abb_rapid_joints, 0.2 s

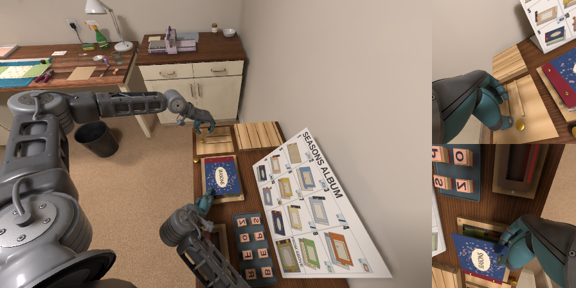R joints 29 -9 -87 95 -8 -89 -117, 339 234 42, 88 42 -23, -19 -14 -97, 14, tips 15 33 124, 24 61 125, 5 62 125, -10 40 60. L joints 71 86 -90 98 96 -35 -16, 512 467 78, 0 0 -100, -92 39 0, 34, tips 15 -22 124, 24 -71 125, 6 -72 125, -10 -40 66. Torso joints 436. Base. Head 48 55. Camera 209 54 686, 39 43 -82, 74 -67 0
T_ROB_R: MoveAbsJ [28.6,-9.0,-86.9,95.3,-8.0,-89.2,-117.5], vmax, fine, tool0;
T_ROB_R: g_MoveTo 13.8;
T_ROB_R: Set_thumb [14.8,32.8,123.7];
T_ROB_R: Set_index [23.9,61.3,125.2];
T_ROB_R: Set_middle [5.4,61.8,124.9];
T_ROB_R: Set_ring [-10.1,40.4,60.3];
T_ROB_L: MoveAbsJ [70.9,85.6,-90.0,98.4,96.0,-35.4,-16.2], vmax, fine, tool0;
T_ROB_L: g_MoveTo 34.3;
T_ROB_L: Set_thumb [14.9,-22.1,124.5];
T_ROB_L: Set_index [24.1,-71.3,125.2];
T_ROB_L: Set_middle [6.4,-71.5,125.5];
T_ROB_L: Set_ring [-9.9,-40.0,65.7];
Set_torso [436.2];
Set_base [0.0,0.0,0.0];
Set_head [47.6,54.6];

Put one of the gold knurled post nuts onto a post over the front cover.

T_ROB_R: MoveAbsJ [32.9,-11.5,-84.1,93.3,5.4,-93.9,-118.0], vmax, fine, tool0;
T_ROB_R: g_MoveTo 14.5;
T_ROB_R: Set_thumb [15.0,31.9,123.9];
T_ROB_R: Set_index [23.8,61.9,125.2];
T_ROB_R: Set_middle [5.5,62.3,124.8];
T_ROB_R: Set_ring [-10.1,40.5,64.5];
T_ROB_L: MoveAbsJ [70.9,87.5,-90.7,102.1,83.5,-34.0,2.4], vmax, fine, tool0;
T_ROB_L: g_MoveTo 34.6;
T_ROB_L: Set_thumb [15.1,-21.8,124.4];
T_ROB_L: Set_index [24.1,-71.4,125.1];
T_ROB_L: Set_middle [6.4,-71.6,125.4];
T_ROB_L: Set_ring [-9.9,-40.0,65.8];
